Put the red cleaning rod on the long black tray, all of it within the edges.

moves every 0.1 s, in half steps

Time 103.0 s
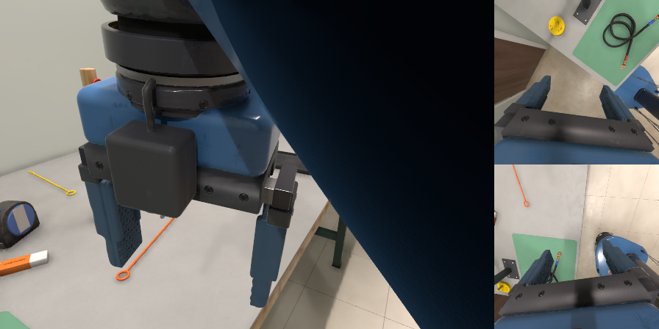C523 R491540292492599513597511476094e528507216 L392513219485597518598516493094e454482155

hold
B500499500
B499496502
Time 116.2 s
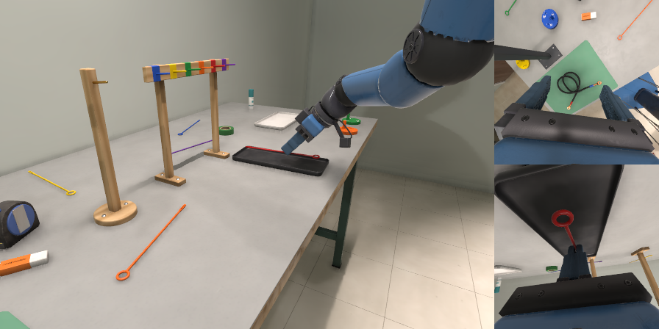C523 R527574444441576529456500410002e565503352 L434513288481597512596516522094e512482246

R502530500
R502520499500500498500
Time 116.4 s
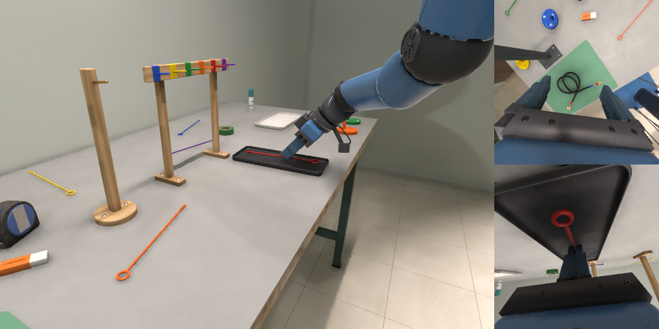C523 R527577445442576529456500410002e565502354 L434513288481597512596516522094e512482246

R502510499
R500502500
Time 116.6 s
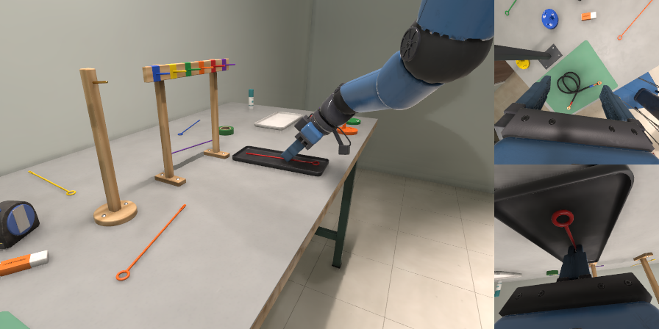C523 R527578445442576529456500410002e565502354 L434513288481597512596516522094e512482246

hold
hold
R500500500500500500512
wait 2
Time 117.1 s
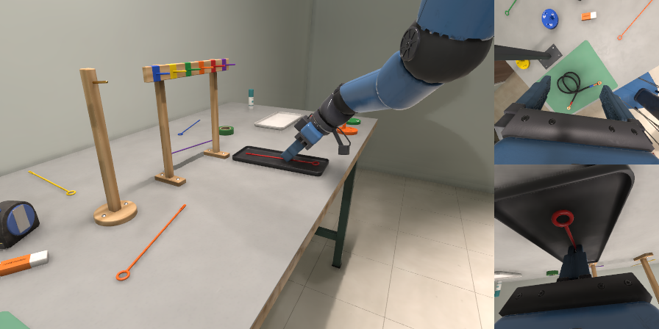C523 R527578445442576529456500410002e565502354 L434513288481597512596516522094e512482246

hold
hold
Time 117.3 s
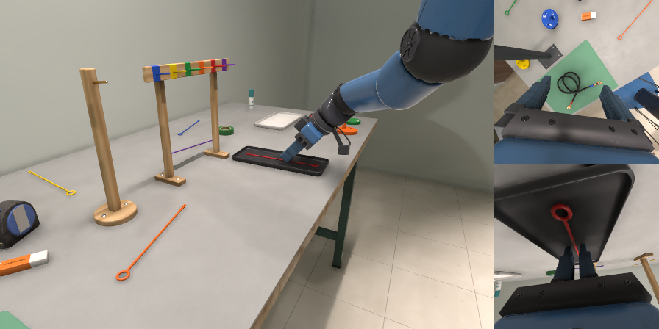C523 R527578445442576529456500410014e565502354 L434513288481597512596516522094e512482246

hold
R500494498
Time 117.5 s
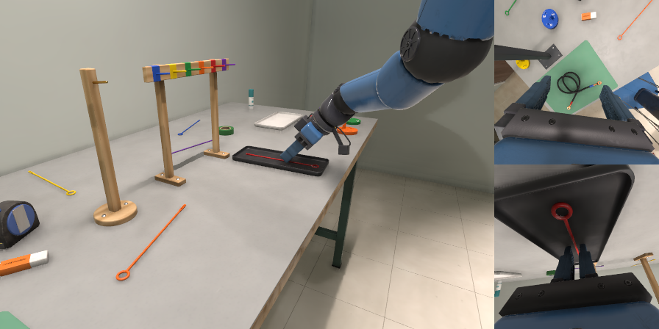C523 R527578445442576529456500410014e565502354 L434513288481597512596516522094e512482246

R502474499
R507450498500500500531
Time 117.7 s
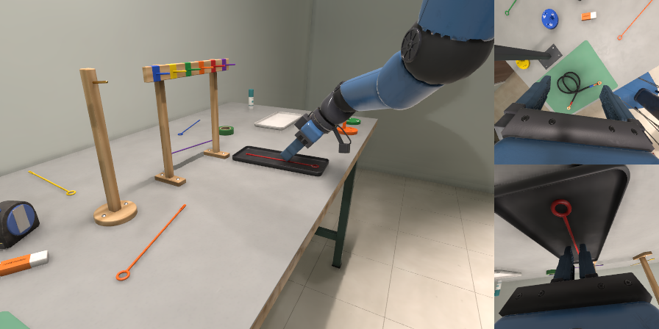C523 R528576444442576529456500410014e565503353 L434513288481597512596516522094e512482246

R514428493
R519416488
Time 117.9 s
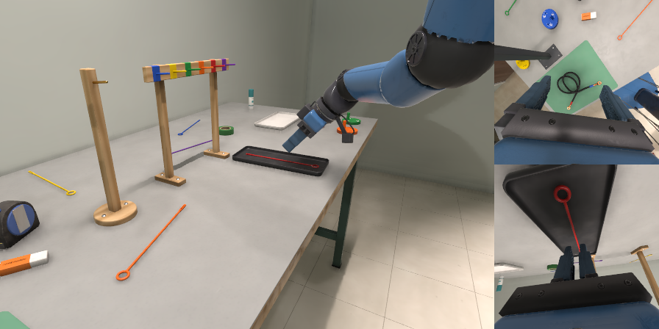C523 R529568444442576529456501410014e565504349 L434513288481597512596516522094e512482246

R524422487
R523434489
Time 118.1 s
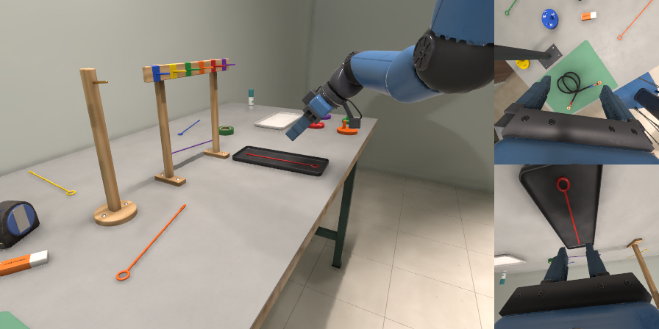C523 R532559442442576529456501410043e566505346 L434513288481597512596516522094e512482246

R518452492
R514468493
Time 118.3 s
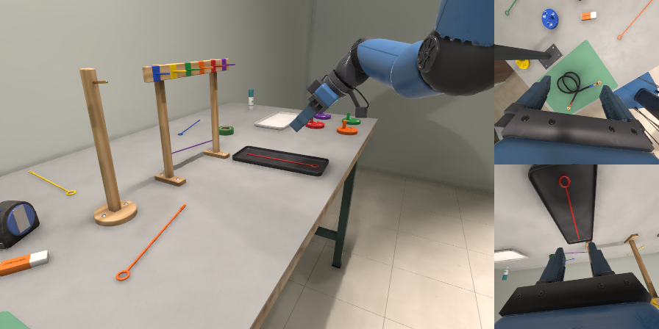C523 R534553441442576529456501410045e566505345 L434513288481597512596516522094e512482246

R507484496
hold
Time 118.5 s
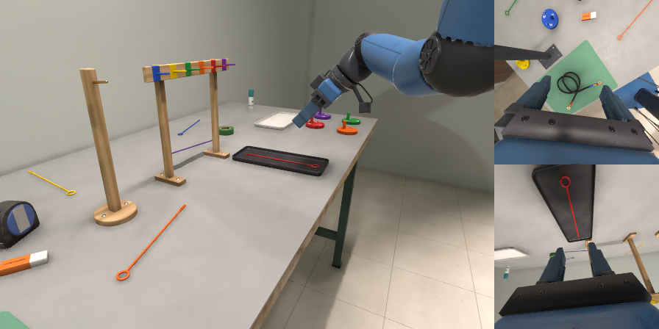C523 R535551441442576529456501410045e567505344 L434513288481597512596516522094e512482246

hold
hold
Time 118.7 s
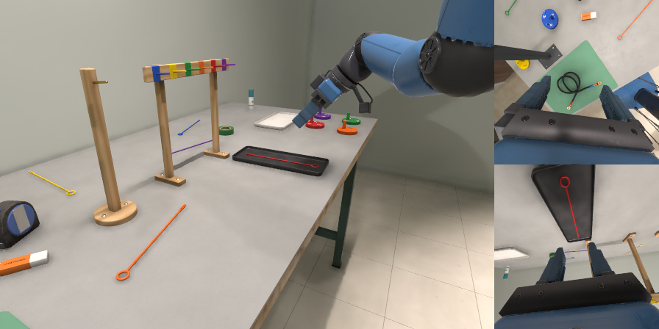C523 R535551441442576529456500410045e567505344 L434513288481597512596516522094e512482246

hold
hold
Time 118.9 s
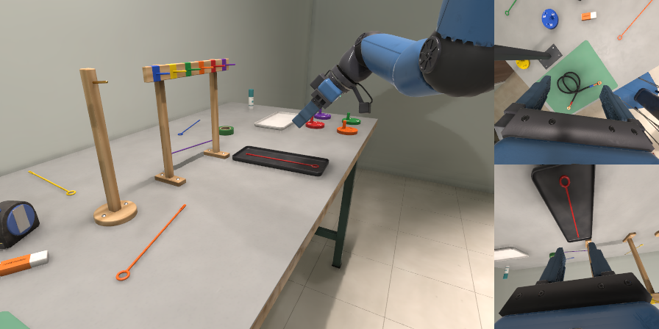C523 R535551441442576529456500410045e567505344 L434513288481597512596516522094e512482246

hold
hold
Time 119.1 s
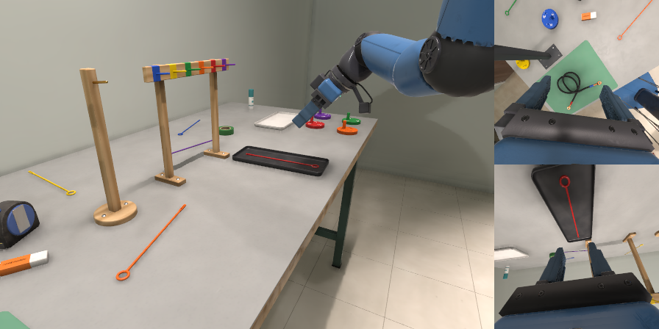C523 R535551441442576529456500410045e567505344 L434513288481597512596516522094e512482246

hold
hold
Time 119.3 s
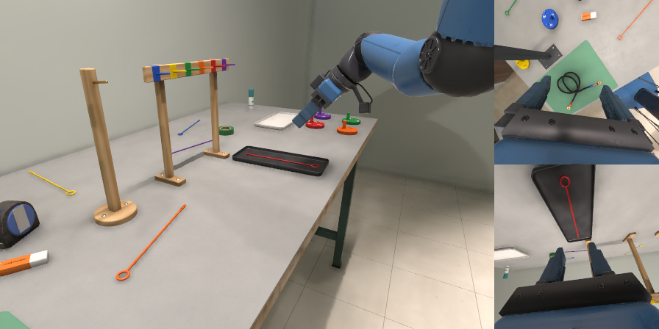C523 R535551441442576529456500410045e567505344 L434513288481597512596516522094e512482246

done
